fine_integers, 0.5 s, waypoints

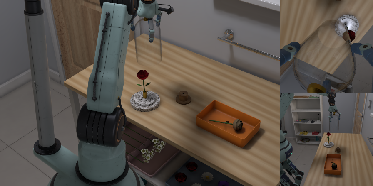R 503 275 332, 11 17 -98, -99 9 -10, 102, tips 0 -61 147, 49 29 147, -51 30 147. Base. Camera -596 -704 1134, 58 55 -61, 66 -75 -5
50350,27532,33195,-19947,21674,688,10187,0,-6084,14694,4940,2893,14691,-5070,2962,14713,0,0,0

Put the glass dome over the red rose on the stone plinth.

47138,26332,32738,-19907,21641,784,8692,0,-3566,14533,1643,943,14070,-1883,1231,14214,4,0,-1
